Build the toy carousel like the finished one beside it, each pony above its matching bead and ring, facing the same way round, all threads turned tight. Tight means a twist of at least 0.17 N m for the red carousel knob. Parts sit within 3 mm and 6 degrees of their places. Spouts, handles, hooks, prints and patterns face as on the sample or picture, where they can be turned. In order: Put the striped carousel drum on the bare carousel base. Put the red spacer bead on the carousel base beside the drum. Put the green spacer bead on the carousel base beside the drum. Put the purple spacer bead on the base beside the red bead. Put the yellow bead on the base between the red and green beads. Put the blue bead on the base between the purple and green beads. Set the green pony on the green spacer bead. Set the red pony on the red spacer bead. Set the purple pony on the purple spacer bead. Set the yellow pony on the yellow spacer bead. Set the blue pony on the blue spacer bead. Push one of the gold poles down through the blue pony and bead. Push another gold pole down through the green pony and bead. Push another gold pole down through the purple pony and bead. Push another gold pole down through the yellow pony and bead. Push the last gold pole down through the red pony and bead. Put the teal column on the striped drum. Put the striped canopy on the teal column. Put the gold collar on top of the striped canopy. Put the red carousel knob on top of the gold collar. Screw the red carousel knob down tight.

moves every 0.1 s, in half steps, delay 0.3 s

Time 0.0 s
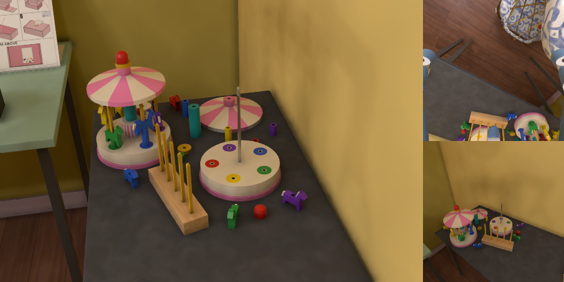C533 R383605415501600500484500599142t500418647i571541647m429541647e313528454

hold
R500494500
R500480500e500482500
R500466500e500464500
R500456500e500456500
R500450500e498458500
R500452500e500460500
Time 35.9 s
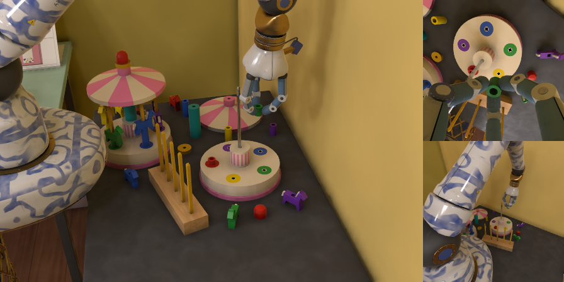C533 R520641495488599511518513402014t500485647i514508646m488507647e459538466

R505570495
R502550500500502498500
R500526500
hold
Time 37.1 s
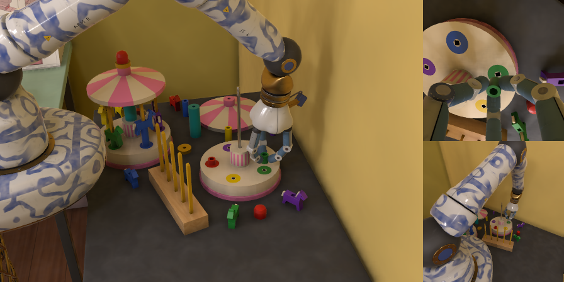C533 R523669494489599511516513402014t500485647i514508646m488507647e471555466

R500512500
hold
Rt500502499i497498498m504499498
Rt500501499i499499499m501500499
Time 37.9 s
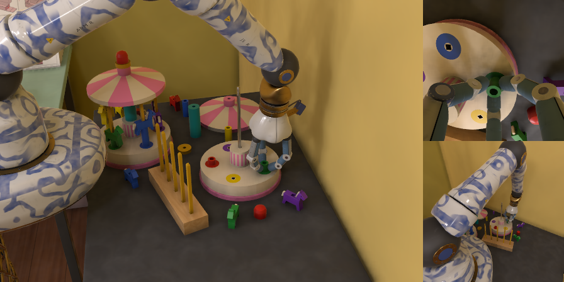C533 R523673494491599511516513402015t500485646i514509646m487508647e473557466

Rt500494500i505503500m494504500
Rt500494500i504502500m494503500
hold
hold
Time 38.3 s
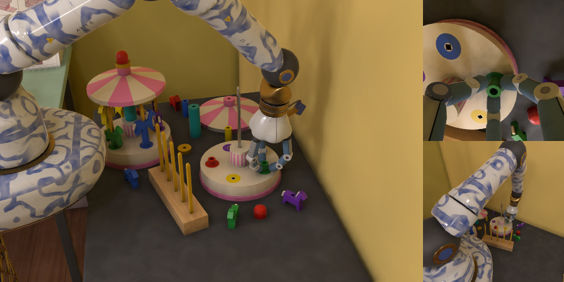C533 R523673494491599511516513402021t500481647i517510646m485510647e473557466

Ri501500500
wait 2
R499484504500494498500
R500466510500488498500t500498500i501501500m499501499
R503446519501476496500
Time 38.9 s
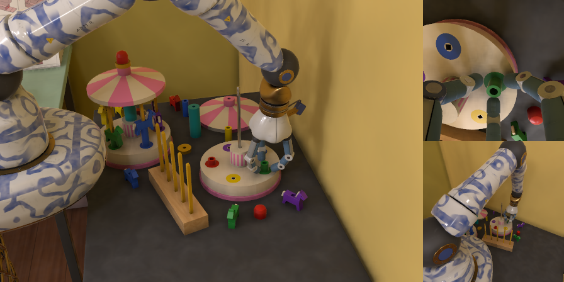C533 R523673494491599511516513402030t500477646i520511646m480512647e473557466

R506434527503464494500i501501500
R508436536503450492500
R511448546502438490500
R509474554502430490500
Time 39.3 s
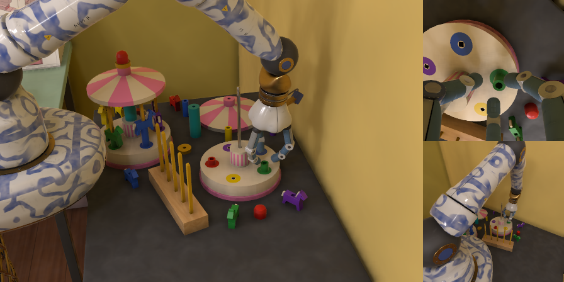C533 R523665497492599511530513405032t500475646i521512646m479512646e469551467

R511496556502426488500e512520512
R513514559502422488500
R512526561500420490500
R512532567500424490500
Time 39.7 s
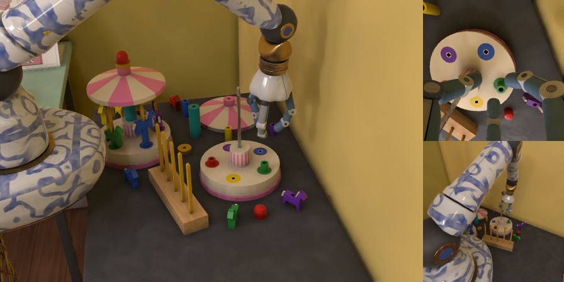C533 R525656507495599508572510431033t500475646i521512647m479512646e469551470

R511536569500432490500
R515538573498448489500
R516540578495466491500
R516538578495482491500
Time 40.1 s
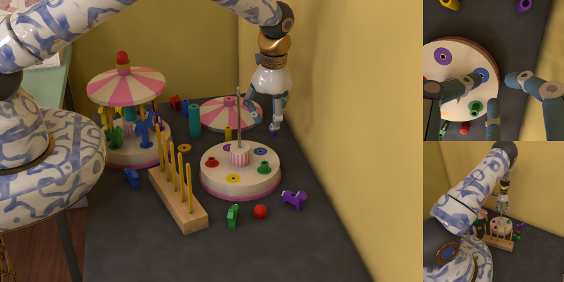C533 R528662521498600506599503483033t500475646i521512647m479512646e473561477

R514538575497494491500
R511530560497500493500
R507522544
R505510521
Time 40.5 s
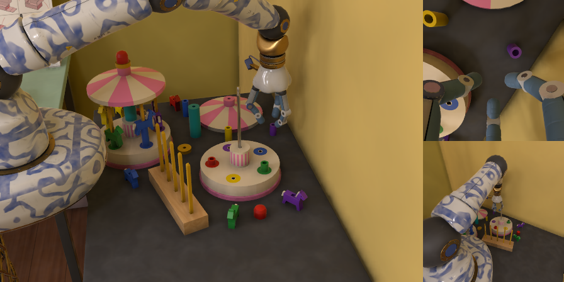C533 R532669536502600503600497506033t500475646i521512647m479512646e475571488

R503502507500500498500
R500500500500500498500
hold
hold
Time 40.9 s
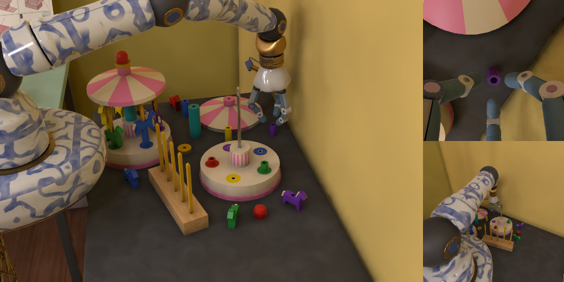C533 R534674546505600501600495507033t500475646i521512647m479512646e474580497

hold
hold
R500502500
R500506500
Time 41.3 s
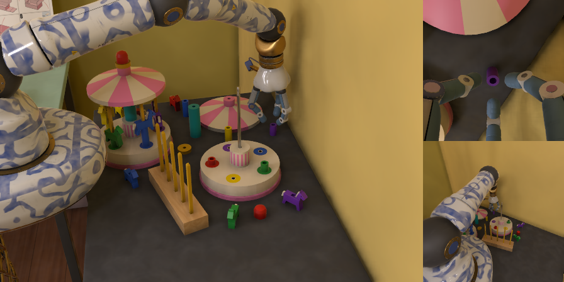C533 R534674546506600501600494507033t500475646i521512647m479512646e474580497

R500508498
R500510498
R500518500
R500522500t500503500i498498500m501499500
R500518500t500505500i496497500m503498500
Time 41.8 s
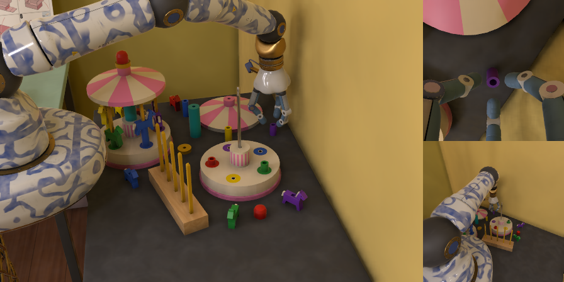C533 R534676546506600501600494507033t500475646i521512647m479512646e474581497

R500514500
R500508500t500505500i496498500m503498500
Rt500505500i496498500m504498500
Rt500505500i496498500
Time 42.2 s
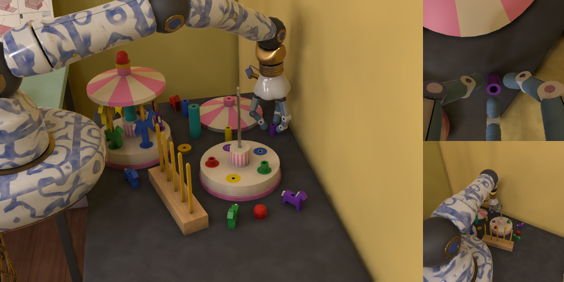C533 R534680546506600501600494507028t500478647i519511647m480512646e474583497

Rt500505500i496498500m504498500
Rt500505500i496497500m504498500
Rt500505500i495497500m504498500
R500496500t500501499i497499499m502499499
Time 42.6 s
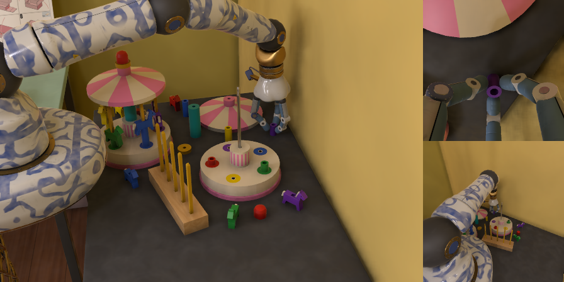C533 R534681546506600501600494507018t500484647i515508647m484509646e474584498

R498486498500502500500t500502498i495497497m504497498
R495474495500508500500
R482462485500520500500i496498497e497450479
R470458471500534500500t500503499m504498498
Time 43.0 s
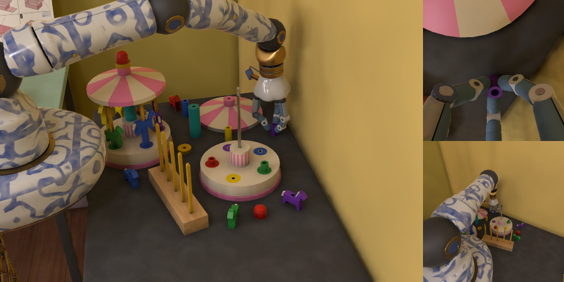C533 R534679546506600501600494506014t500486647i513507647m486509647e474583497

R454460456500552502500
R440466446500568502500
R431470436500576502500
R430474434500580502500
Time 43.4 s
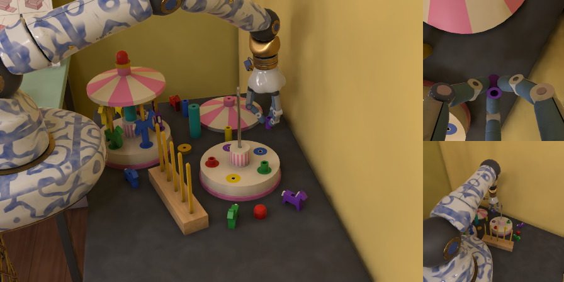C533 R527671540506600500598494480014t500486646i513507646m486508646e472568492

R431480436500580502500
R436486443498572502500
R451492454498558502500
R467496468498540502500
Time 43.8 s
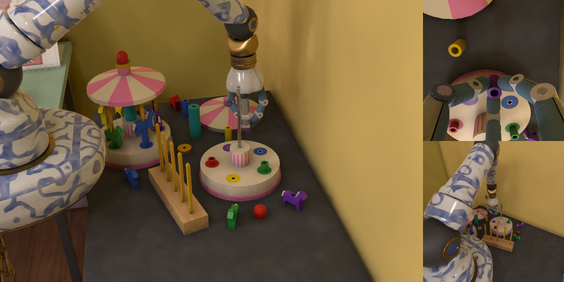C533 R512666526505600498570495429014t500486647i513507646m486508646e463549489

R482500483498522502500
R495500495
hold
hold
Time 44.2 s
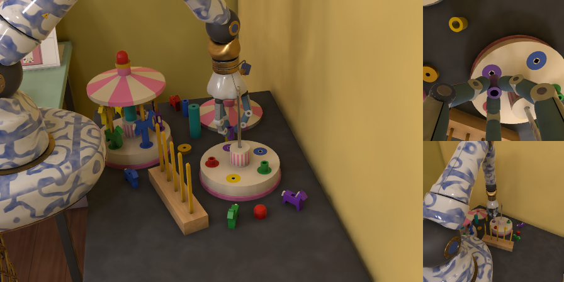C533 R504665519504600496543495410014t500486647i513507646m486508646e458542489

R500508500
R500516500500500502500
R500522500499500504500
R500524500501500504500
R500522500e515516494
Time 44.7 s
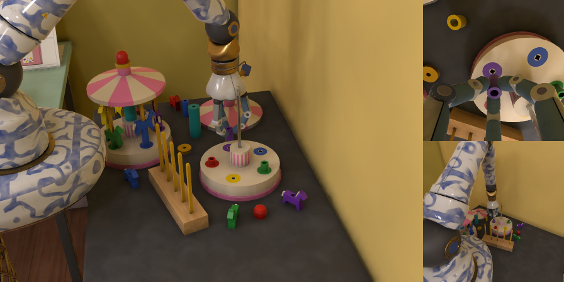C533 R504666518503600495543495410014t500486647i513507646m486508646e459544489

R500514500
R500508500
Rt500502499i498499499m503499498
Rt500501500i499499500m501500500
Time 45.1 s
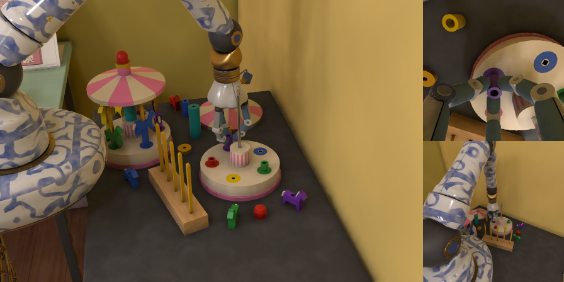C533 R504671518501600496543496410014t500486647i513507646m486508646e462547489

Rt500499500i501500500m499500500
Rt500498500i501501500m499500500
Rt500497500i502501500m498501500
Rt500497500i502501500m498501500
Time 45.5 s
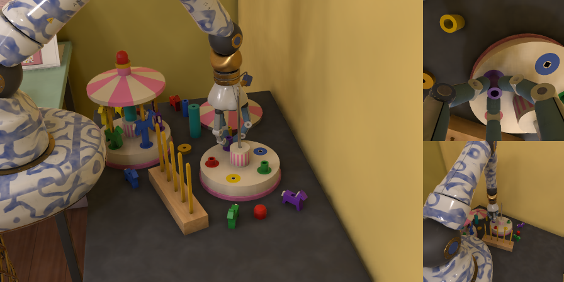C533 R504671519501600496543496410014t500486646i513508646m486509646e462547489

Rt500493500i505503500m495503500
Ri505503500
Rt500495500m497502500
hold
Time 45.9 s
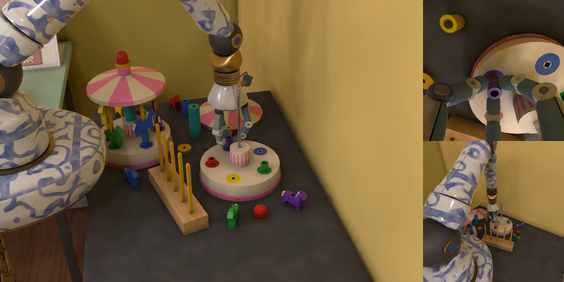C533 R504672519501600496543496410020t500483647i515509646m483509646e462547489

hold
hold
R500486500
R499474504t500498500i502501500m499501500
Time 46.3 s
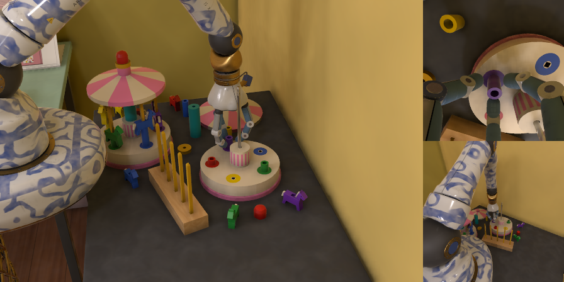C533 R504672519501600496543496410030t500477647i520511647m480512646e462547489

R497468516
R499470530502502500500i501501500
R501484547504504501500
R501502559504506501500
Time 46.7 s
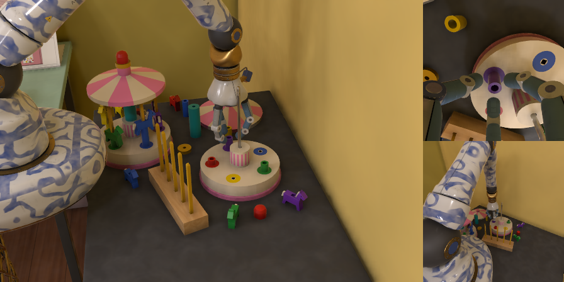C533 R504667520501600496543496410032t500476647i521512647m479512646e460545489

R500520563504506501500
R500530561504506499500
R502530549
R501522535502504500500
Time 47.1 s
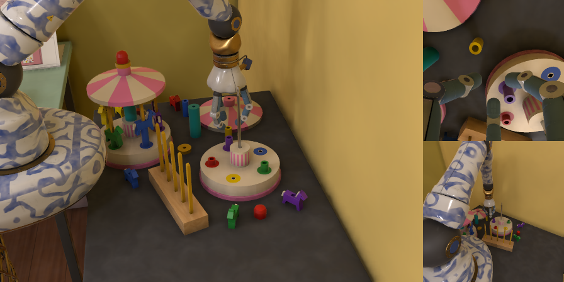C533 R504667532500600499540499408033t500475647i521512647m479512647e460548494

R499512518
hold
hold
hold
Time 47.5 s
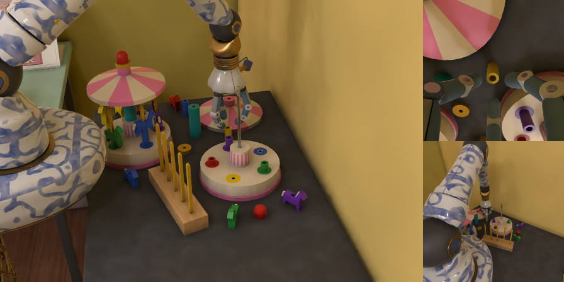C533 R504672540500600500537500407033t500475647i521512647m479512647e461553499

hold
R500502500
R500506500
R500510500502500498500
R502512500
R500516498
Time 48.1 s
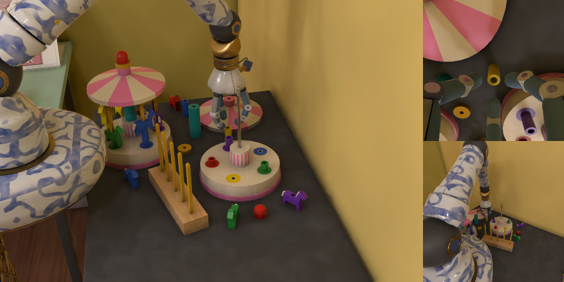C533 R504672540500600500537500407033t500475647i521512647m479512647e461554500

R500522500t500503500i498499500m502499500
R500520500t500505500i496497500m504497500
R500514500t500505500
Rt500505500i496497500m504497500
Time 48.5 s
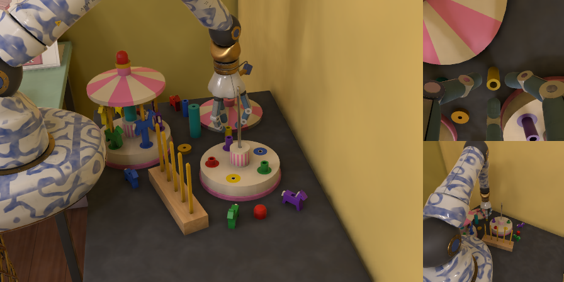C533 R504676540501600501537501407033t500475647i521512647m479512647e462556500

Rt500505500i496498500m504498500
Rt500505500i495498500m504498500
Rt500505500i495498500m504498500
R500500500t500505500i495497500m504498500
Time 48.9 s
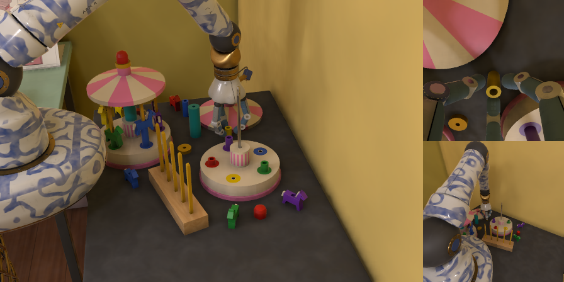C533 R504678541501600501537501407022t500481647i517509647m483509647e463557501

Rt500501500i499499500m501500500
R500498498t500503498i495497497m505497497
R496488497
R491476492e494478487
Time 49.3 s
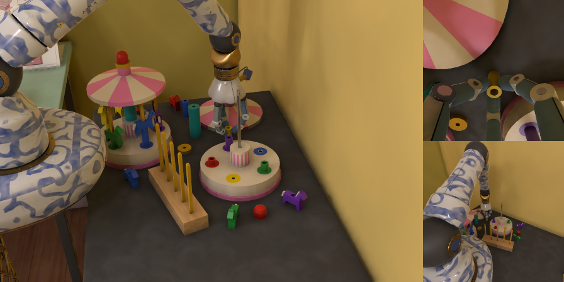C533 R504678541501600501537501407015t500486647i513508648m486508647e463557501

R477464482i496498498e487462480
R464460470m503499499
R450458456500502500500
R438460443
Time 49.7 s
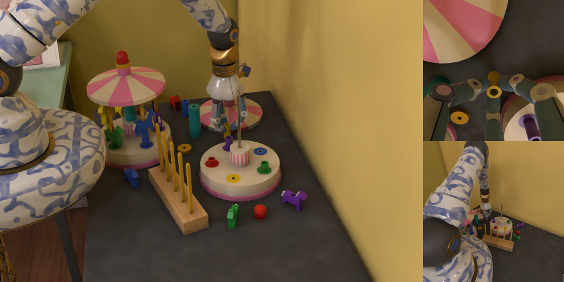C533 R502673538501600501537501407014t500486646i513508647m487507646e461552498

R439460436498502502500
R446458431498502502500
R461456425500504502500
R478454422
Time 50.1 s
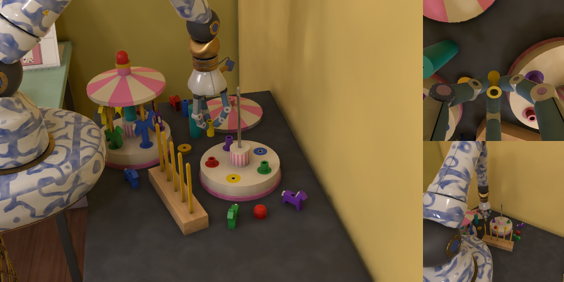C533 R489664527502600501536501407014t500486646i513508647m486508647e452538491

R501454419498502502500
R523454421498504500500
R542458428
R556460432500502502500e504494452
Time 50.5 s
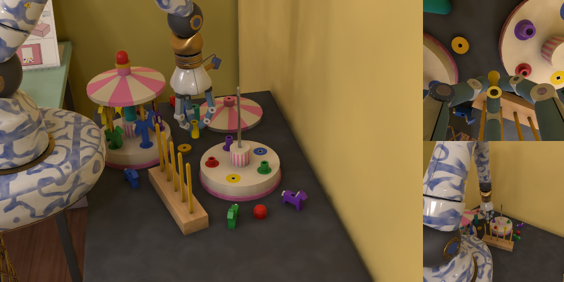C533 R484655510502600501534500406014t500486646i513508647m486508647e444527480

R563468437500502502500
R564480443500502500500
R553504460
R539530472498502500500
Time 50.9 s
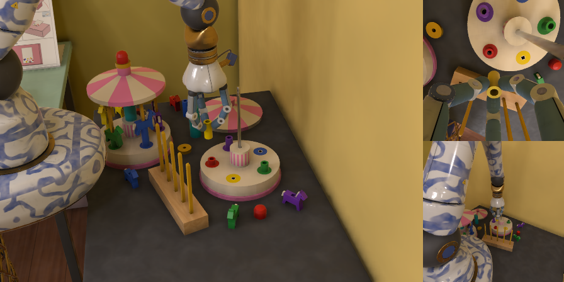C533 R496646494501600501532501405014t500486646i513508647m486508647e443525470

R523554483
R511568494
R502562498
R500546500
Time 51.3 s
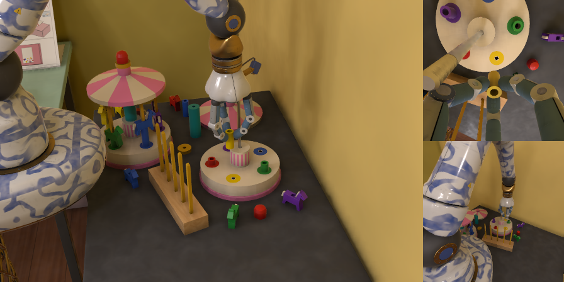C533 R504652487501600501530500405014t500486646i513508647m487508647e451531467

R498524502
hold
hold
hold
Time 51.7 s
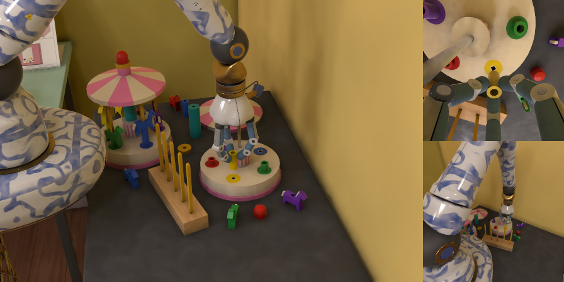C533 R505662487501600500530500405014t500486646i513508647m486508647e457536469

R500510500
R500520498i496497498m504498498
R502526498
R500524500
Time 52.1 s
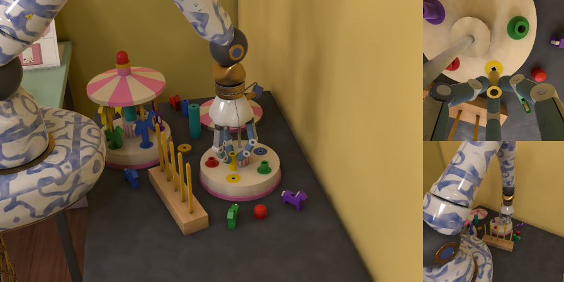C533 R505663487501600500530500405014t500486646i513508647m486508647e457536469

R500518500498500500500
R500510500
hold
Rt500502499i497498498m503499498
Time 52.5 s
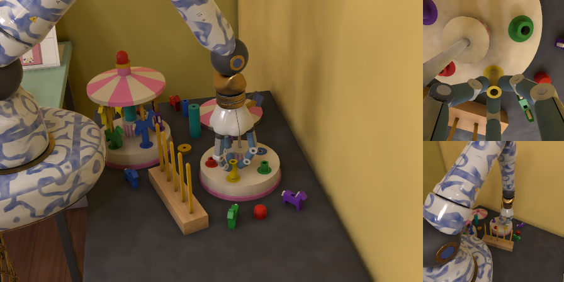C533 R505668487501600500530499405014t500486646i513507647m487508646e460540471

Rt500501500i499499500m501500500
Rt500499500i501500500m499500500
Rt500499500i501501500m499501500
Rt500498500i502501500m498501500
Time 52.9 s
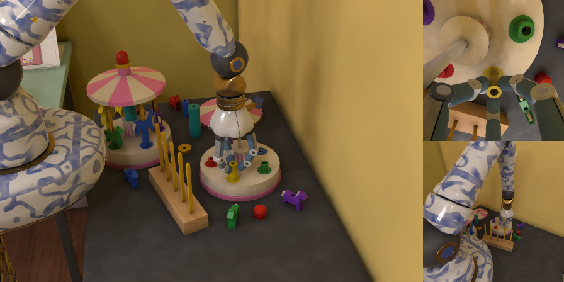C533 R505669487502600500530499405014t500486646i514508647m487508646e460540471

Rt500497500i502501500m498501500
Rt500494500i505503500m495503500
Rt500494500
Rm496502500
hold
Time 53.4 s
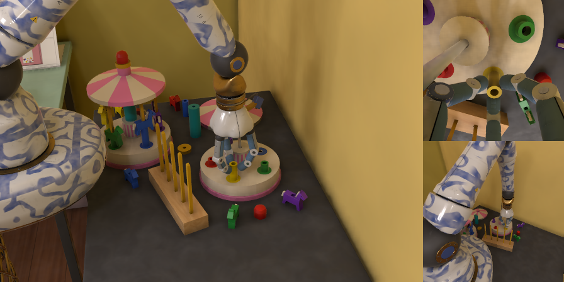C533 R505669487502600500530499405019t500483647i516509647m484509646e460540471

Rt500499500
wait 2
R500484500
R500468500t500498500i502501500m499501500
R500450500e474472484
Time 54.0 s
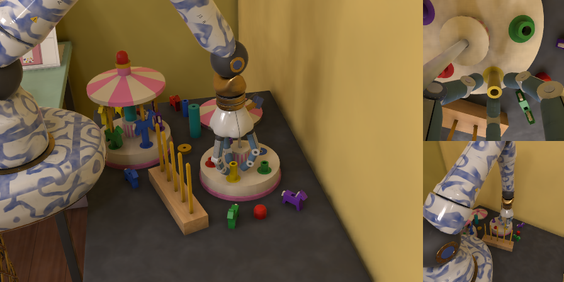C533 R505669487502600500530499405030t500477647i520511647m480511646e460540471

R500434502
R497422506500496500500
R494416513500492500500
R493410519500490502500
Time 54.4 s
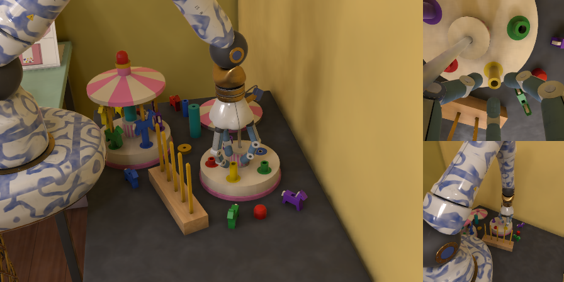C533 R505660487502600500530499405032t500475647i521512647m479512646e455534469

R492404527500488502500
R489404531500486500500
R488406535500484500500
R487424541500482502500
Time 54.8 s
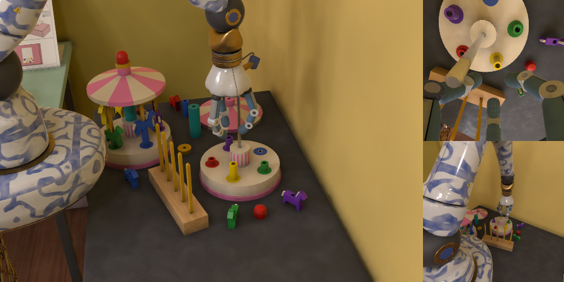C533 R504643490502600500535499406033t500475647i522512647m479512647e446527468

R484446552500476502500
R479478566500470502500
R476508575502466502500
R473534581502464502500
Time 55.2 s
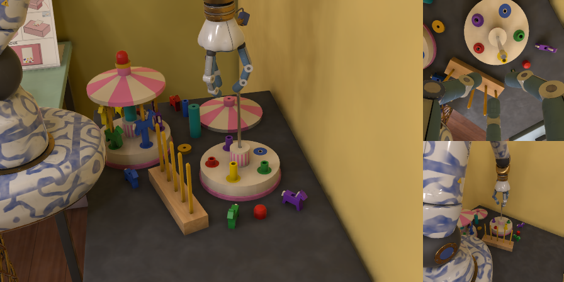C533 R501622499502600500549499413033t500475647i522512647m479512647e435520469

R472548583500460500500e532520525
R472552585500460500500
R472552583502462500500
R470552584502462500500
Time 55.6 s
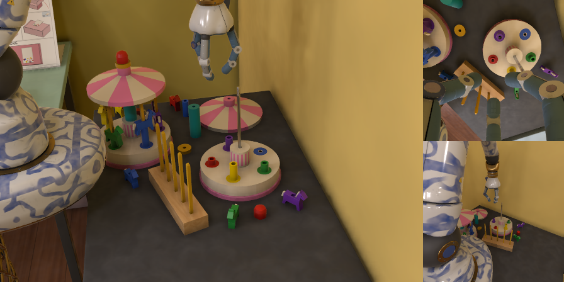C533 R495625516501600500570499429033t500475647i522512647m479512647e439523475

R470550584502460500500
R472552583500460500500
R472552583500462498500
R472556583502462498500
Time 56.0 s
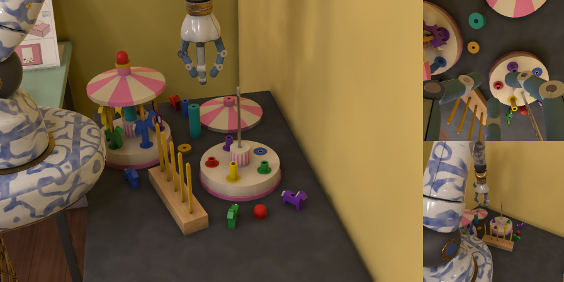C533 R489637535501600500588499453033t500475647i522512647m479512647e446530484

R473558579502464500500
R474562575502464500500e524558552
R474566573502466500500e522562552
R479564566502470498500e514560551
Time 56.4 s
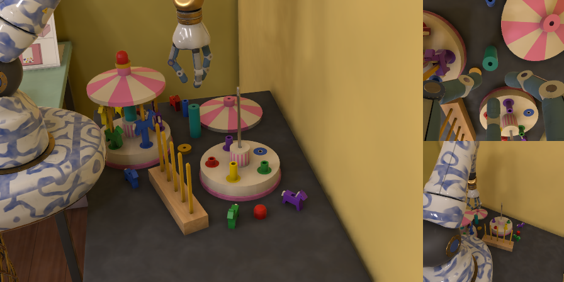C533 R482649554501600500598499481033t500475647i522512647m479512647e452541497

R480560560502472498500
R484546548502476500500
R488532535502484500500
R494516515500492498500
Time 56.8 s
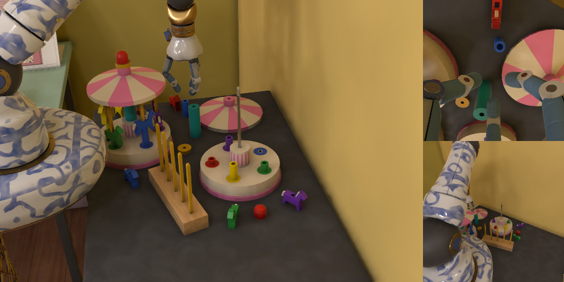C533 R477664569500600500600500507033t500475647i522512647m479512647e455555509

R497504504
hold
hold
hold
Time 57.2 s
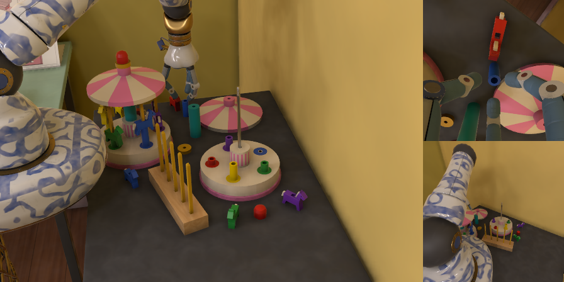C533 R475670576501600500599499517033t500475647i522512647m479512647e455559513

R500502500
R502506500
R502508500
R502512498502500502500
R500518498
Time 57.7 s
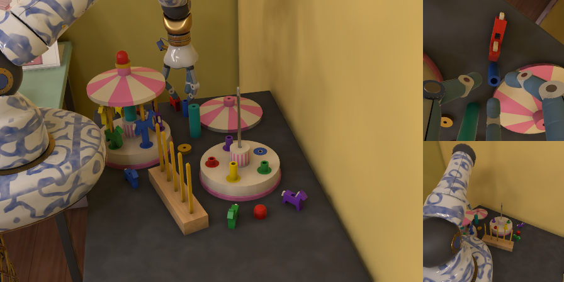C533 R475670576501600501599499517033t500475647i522512647m479512647e455560513

R500522500t500503500i497498500m502499500
R500518500t500505500i495497500m504498500
R500514500t500505500
Rt500505500i495497500m504497500
